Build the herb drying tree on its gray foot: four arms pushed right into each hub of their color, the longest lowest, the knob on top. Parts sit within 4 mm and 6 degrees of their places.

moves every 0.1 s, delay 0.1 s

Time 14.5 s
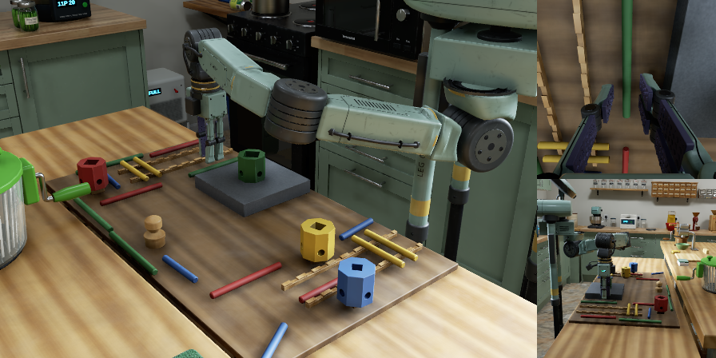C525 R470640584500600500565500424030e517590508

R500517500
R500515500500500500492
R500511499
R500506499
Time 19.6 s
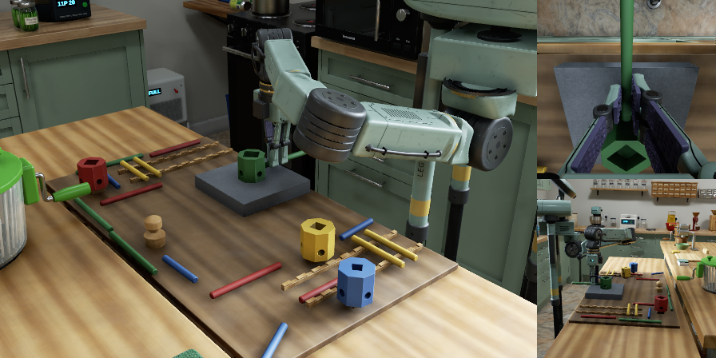C525 R508637569500600500562500422011e529587482

hold
hold
R499500500500500501512
hold
hold
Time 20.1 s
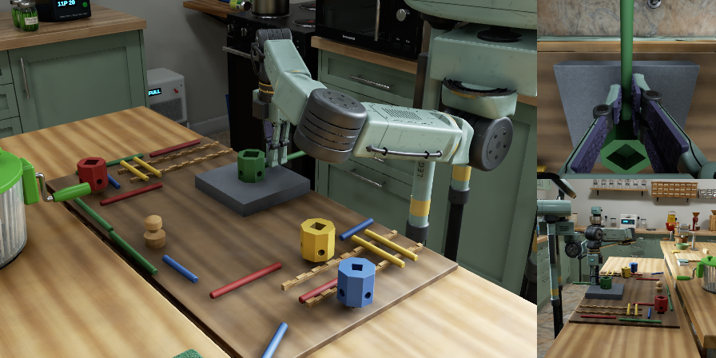C525 R508637569500600500563500422011e529587481

hold
hold
hold
R500500500
hold
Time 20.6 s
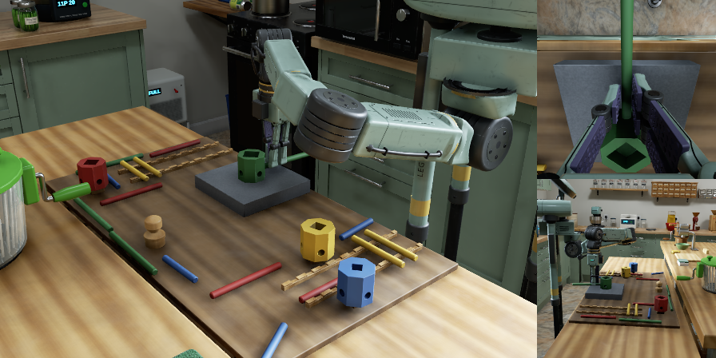C525 R507637569500600500563500422016e529587481

hold
hold
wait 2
R500489500
R500478500
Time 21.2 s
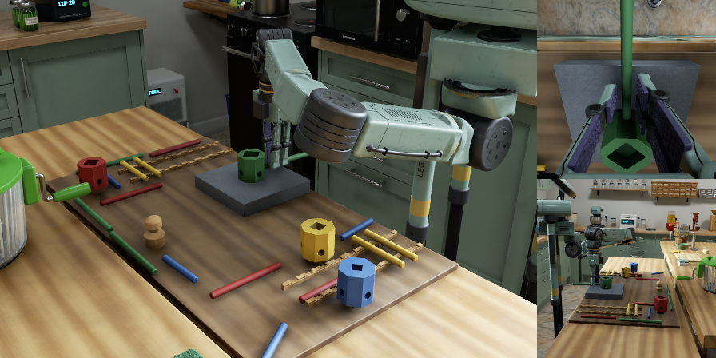C525 R507637569499600500563500422023e529587481

R498470497
R494469492500499500500
R484476479500494500500
R475487466500488499500
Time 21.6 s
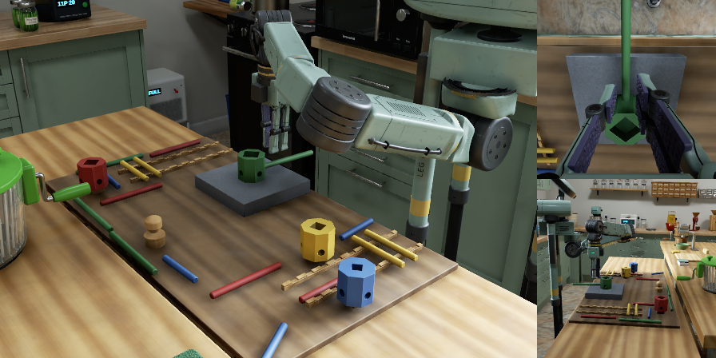C525 R506626567499600500563501422023e531582481

R467496455500482499500
R465500452500477500497
R464502451499472501500
R464504451499469500500
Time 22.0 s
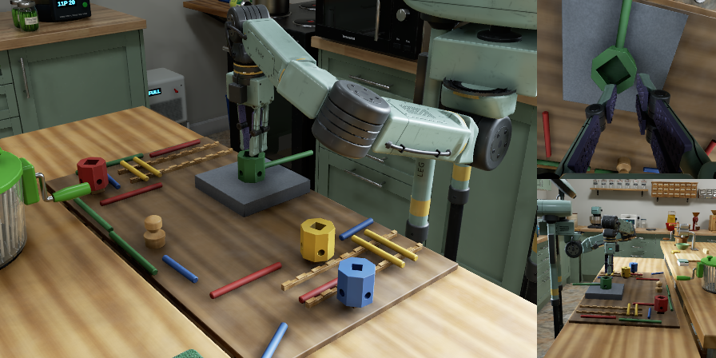C525 R492623548500600501583500444022e539582471

R464505451500467500500
R463505450500465501500e509503490
R464505451499465501500
R464506451499465500500
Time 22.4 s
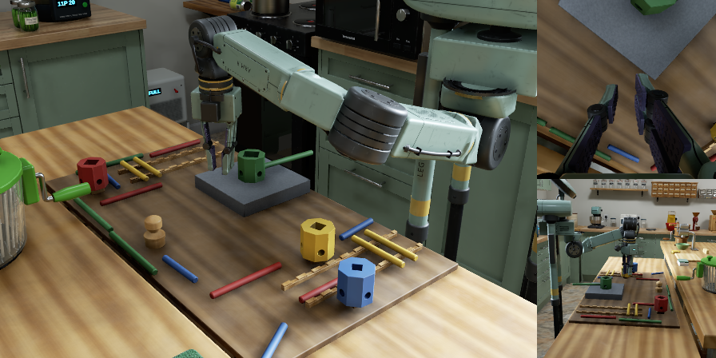C525 R477625527500600501599500489020e542583467

R464506452499466500500
R464506452499468501500
R464507453499471501500
R465508454500474501500
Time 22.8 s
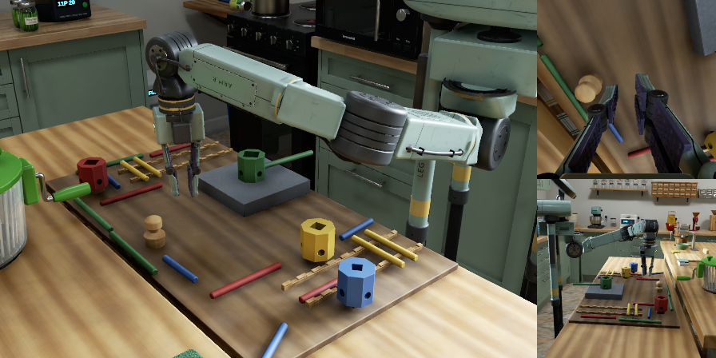C525 R463627509501600500595499532020e542583468

R467510456500478501500
R471512463499484501500
R480518476499492501500
R488524487499497501500
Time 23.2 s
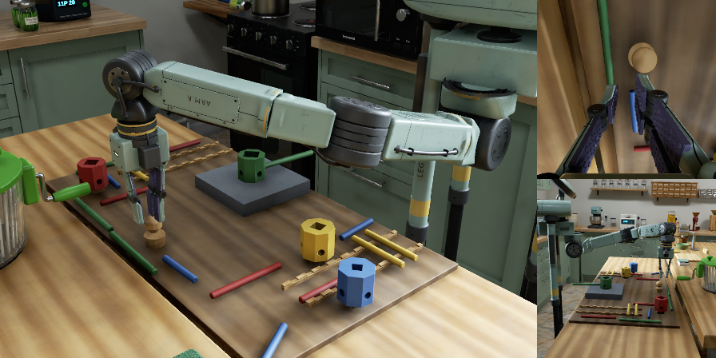C525 R450631491501600501580499560020e537586472

R495523496
R498516500
R500508501
hold
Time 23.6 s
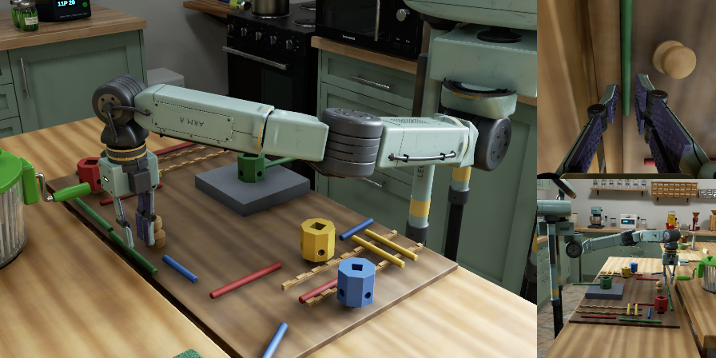C525 R447639487500600500578500562020e535590472

hold
hold
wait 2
R499500501
hold
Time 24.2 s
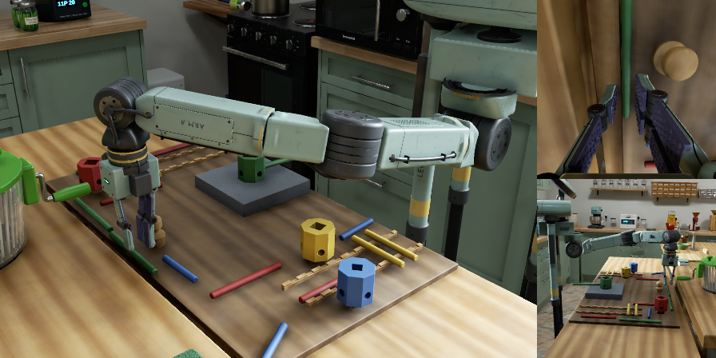C525 R447640487500600500578500562020e535591471

hold
hold
R500506499
R500513499
R500517499
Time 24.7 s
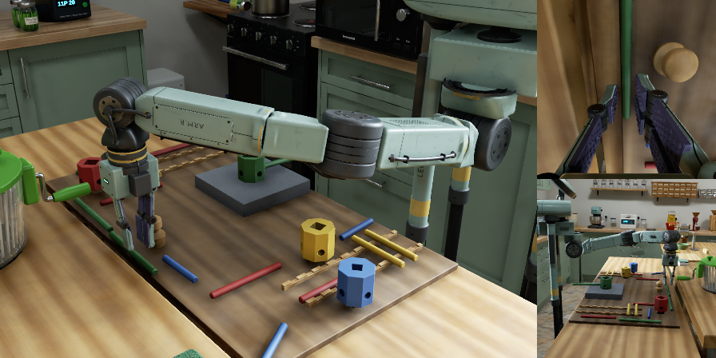C525 R447641488500600500578500562020e535591471

R501516499
R501511499
R500506500
hold
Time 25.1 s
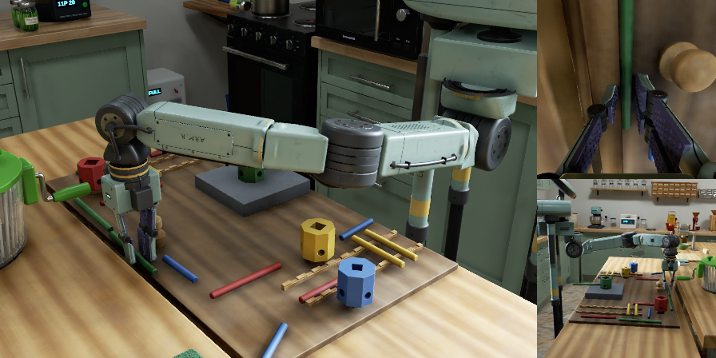C525 R447647487500600500578500562020e536594470

hold
R500500500500500500486
hold
hold
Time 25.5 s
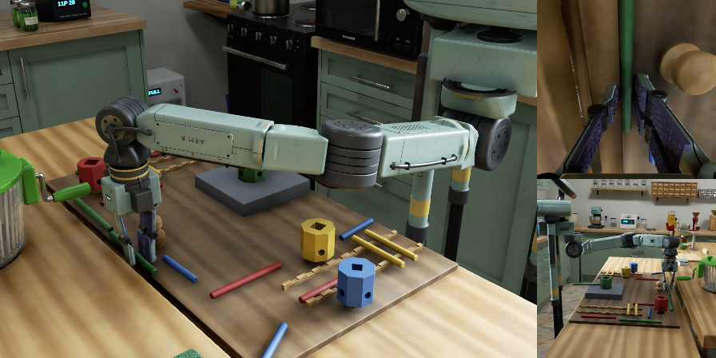C525 R447648487500600500578500562018e535594470

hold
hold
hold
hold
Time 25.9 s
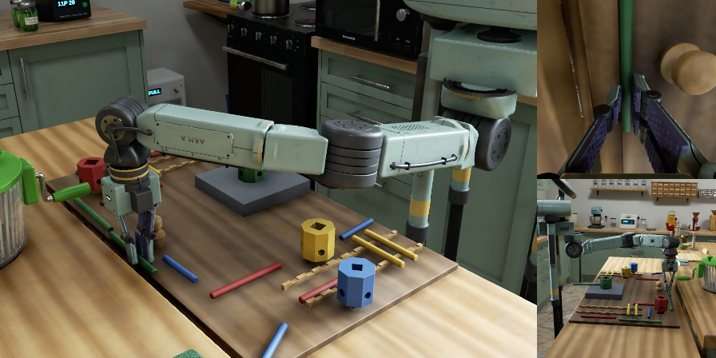C525 R447648487500600500578500562011e535594470

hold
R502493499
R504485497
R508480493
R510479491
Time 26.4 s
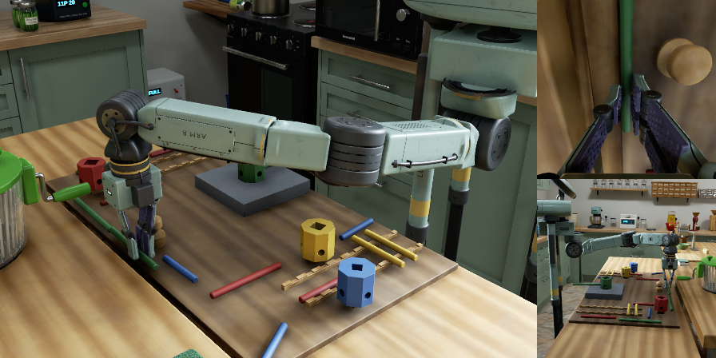C525 R448644487500600500578500562011e536593470

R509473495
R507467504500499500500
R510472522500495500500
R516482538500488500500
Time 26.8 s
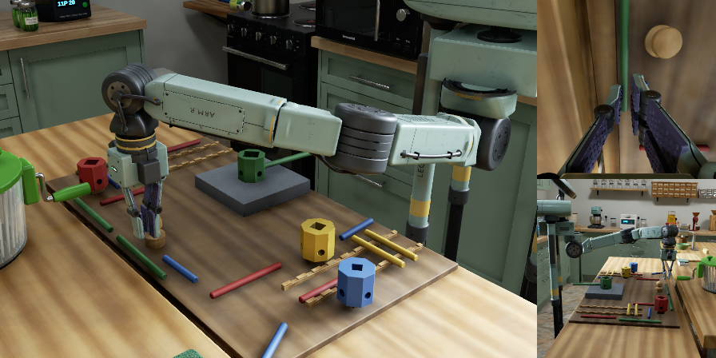C525 R453631488499600500576501565003e540585469

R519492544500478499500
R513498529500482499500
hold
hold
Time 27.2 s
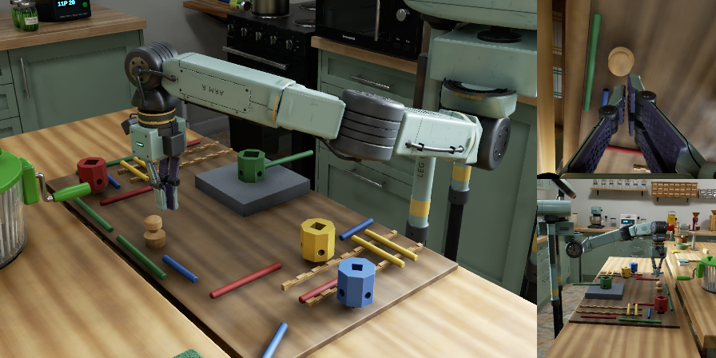C525 R458629500500600499561501579002e541582469

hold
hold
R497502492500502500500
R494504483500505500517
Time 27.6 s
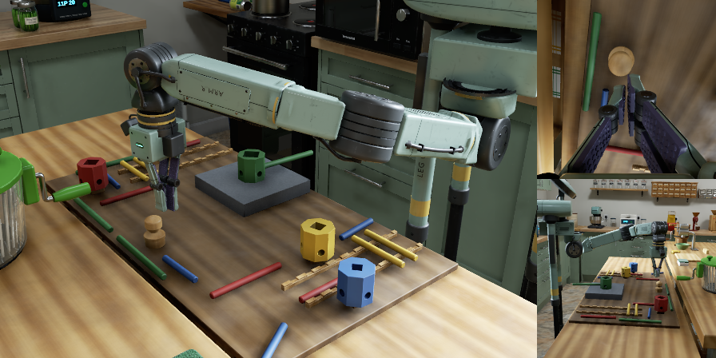C525 R458629500500600500562500579002e541582468

R489509471500511500500
R486514465500515500500
R488519469500514500500
R492521479500510500500
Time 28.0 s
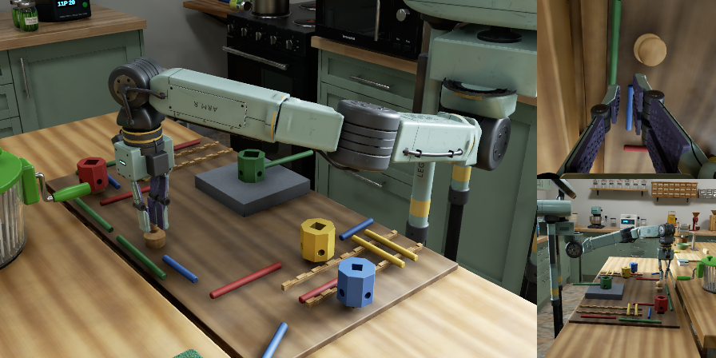C525 R453634488500600500574500568018e540586468

R496517489
R498512496
R500506499
hold
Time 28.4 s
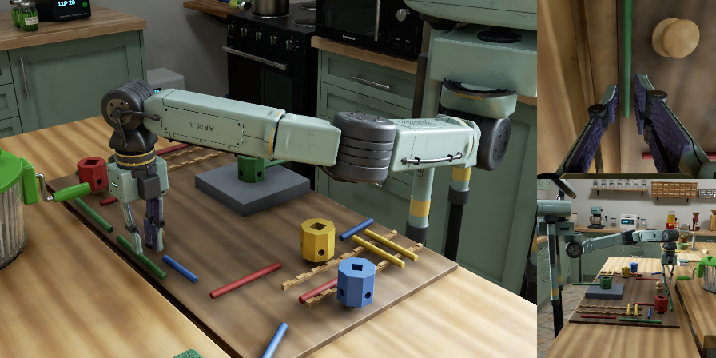C525 R451640484501600500578499563019e539590467

R500500500
hold
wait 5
R501507499500501501500
R501513499
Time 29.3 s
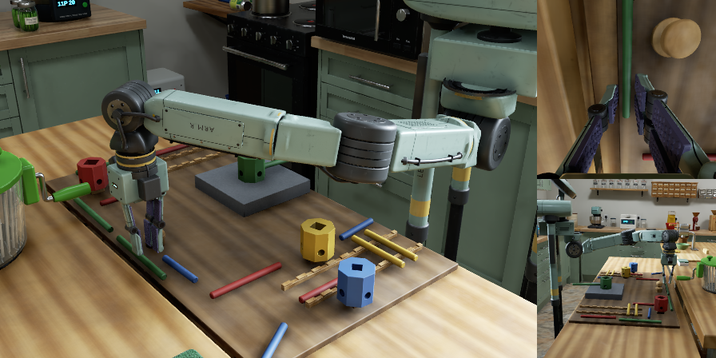C525 R451640484500600500578500563019e539590467

R500517499
R500515500
R500511500
R500506500
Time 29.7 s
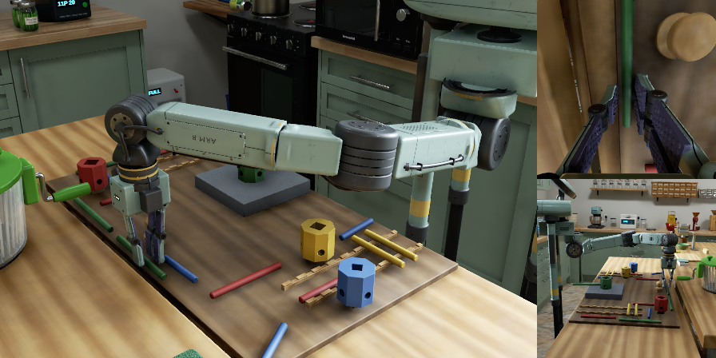C525 R452646483500600500578500562019e540593465

hold
hold
R500500500500500500487
hold
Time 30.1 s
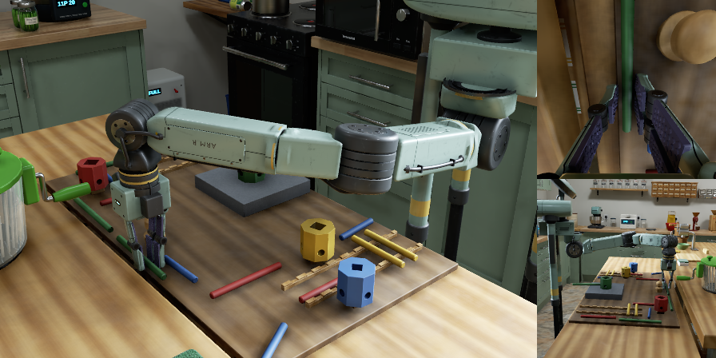C525 R452648483499600500578500562019e540594465

hold
hold
hold
hold
